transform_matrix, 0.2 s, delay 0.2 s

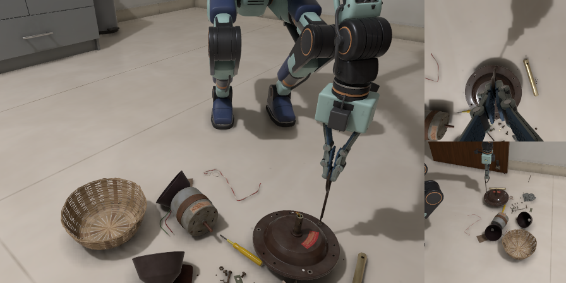R 595 41 214, -4 3 -100, 63 78 -1, 4. Camera 1139 -259 636, -85 7 -53, 8 100 0
matrix: -0.776 0.630 -0.040 0.595 0.629 0.777 0.025 0.041 0.047 -0.006 -0.999 0.214; gripper: 0.004

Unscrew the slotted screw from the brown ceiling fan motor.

matrix: -0.973 -0.223 -0.056 0.597 -0.222 0.975 -0.018 0.050 0.059 -0.005 -0.998 0.213; gripper: 0.000
